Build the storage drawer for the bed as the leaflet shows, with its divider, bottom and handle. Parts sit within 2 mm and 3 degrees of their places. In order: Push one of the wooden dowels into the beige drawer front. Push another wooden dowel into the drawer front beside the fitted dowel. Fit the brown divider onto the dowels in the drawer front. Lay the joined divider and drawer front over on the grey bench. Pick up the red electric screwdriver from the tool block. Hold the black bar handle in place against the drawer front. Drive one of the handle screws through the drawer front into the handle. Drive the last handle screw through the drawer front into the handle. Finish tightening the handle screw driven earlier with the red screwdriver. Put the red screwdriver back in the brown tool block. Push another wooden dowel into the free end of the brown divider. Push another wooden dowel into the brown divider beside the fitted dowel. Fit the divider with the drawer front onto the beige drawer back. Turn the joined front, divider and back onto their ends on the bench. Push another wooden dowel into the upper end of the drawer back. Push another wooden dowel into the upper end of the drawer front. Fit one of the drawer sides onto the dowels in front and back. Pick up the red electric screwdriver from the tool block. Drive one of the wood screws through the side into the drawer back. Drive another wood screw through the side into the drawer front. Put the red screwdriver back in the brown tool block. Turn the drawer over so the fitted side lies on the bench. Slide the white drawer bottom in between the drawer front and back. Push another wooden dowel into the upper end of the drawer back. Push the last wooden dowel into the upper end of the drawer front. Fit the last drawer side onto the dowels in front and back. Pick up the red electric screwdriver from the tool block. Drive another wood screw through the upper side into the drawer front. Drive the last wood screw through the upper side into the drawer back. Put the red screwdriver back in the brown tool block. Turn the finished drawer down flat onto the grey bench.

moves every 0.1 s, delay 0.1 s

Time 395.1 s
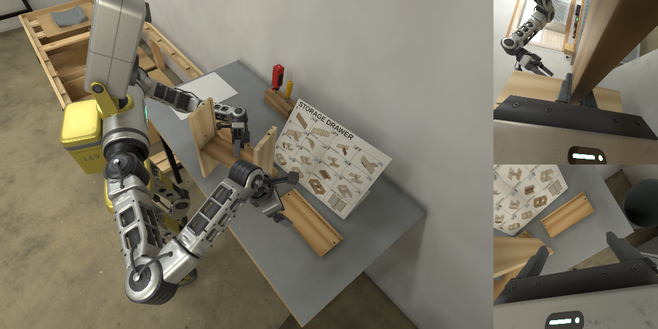C553 R524672344546588514529500404110e452646287 L490700406496500400501600500015e427705491

L500513500e494511485
L499507499e495509487
L499505500500500501530e497505492
L499502500500500501500e499502496
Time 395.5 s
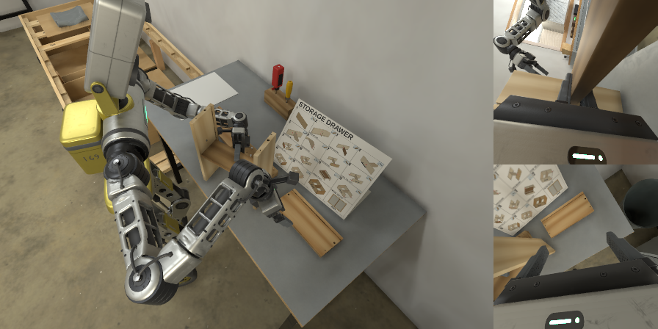C553 R524672344546588513529500404110e452646287 L490704406496500400501600500026e425709486

hold
hold
L500501501
L500501505
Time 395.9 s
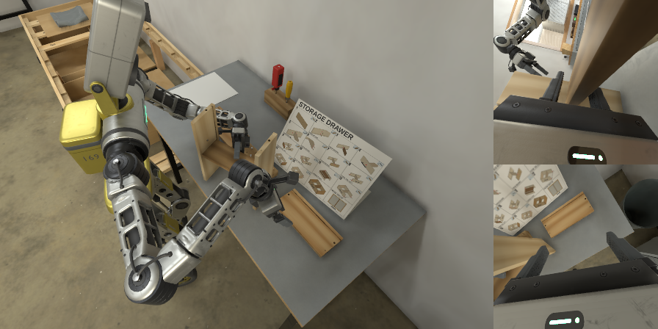C553 R524672344546588514529500404110e451645287 L490705406496500400500600500045e424709486

L500500511
L501500520e496501503
L502500528e495502503
L501501531e495502504
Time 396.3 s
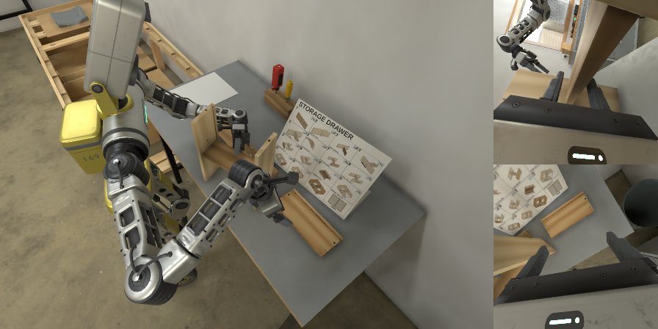C553 R524672344546588514529500404110e451645287 L490705414496500400500600500045e423709487

L501501531e496501504
L501500523e498500503
L501499515e499500502
L500499507
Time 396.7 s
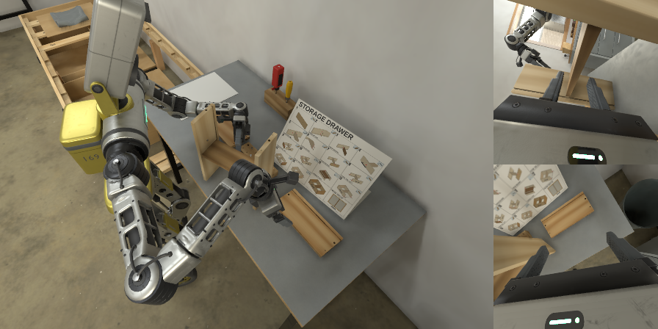C553 R524672344546588513529500404110e452646287 L491705424496500400500600500045e421710489

L500500502
hold
hold
L503496500503500504475
L506491501506499509500
